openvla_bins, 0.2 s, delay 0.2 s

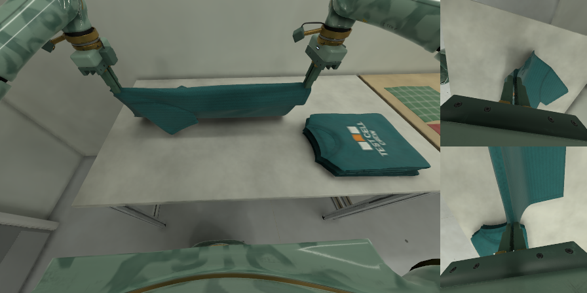R 293 -212 490, 1 57 82, -5 -82 57, 4. L -334 -189 473, 0 56 83, -5 -83 56, 6. Base. Head -3 54. Camera 503, 0 -58 -81

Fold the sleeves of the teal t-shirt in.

128 144 126 132 127 129 0 129 144 126 132 128 127 16 128 128 128 128 128
